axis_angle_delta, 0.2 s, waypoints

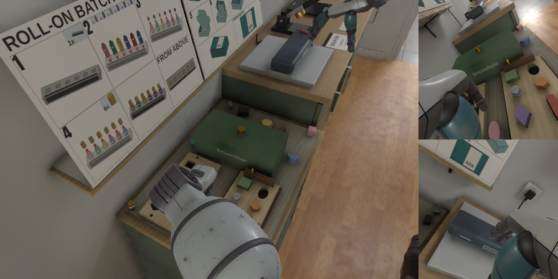R 632 -346 284, 4 0 -100, 100 -2 4, 119, tips 21 -14 152, 30 130 154, 6 130 155. L 663 348 81, 2 -4 -100, -40 91 -5, 42, tips 22 -15 153, 21 -100 154, 9 -54 93. Camera 357 695 783, 45 -55 -70, -79 -62 -2

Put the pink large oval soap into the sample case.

right position: 0.0 0.0 0.0; rotation: 0.96 0.19 0.19 0.1; thumb: 0.0 0.0 0.0; index: 0.0 0.0 0.0; middle: 0.0 0.0 0.0
left position: 1.3 -0.3 -1.6; rotation: 0.00 0.07 -1.00 7.0; thumb: 0.0 0.0 0.0; index: 0.0 0.1 0.0; middle: 0.0 0.0 0.0
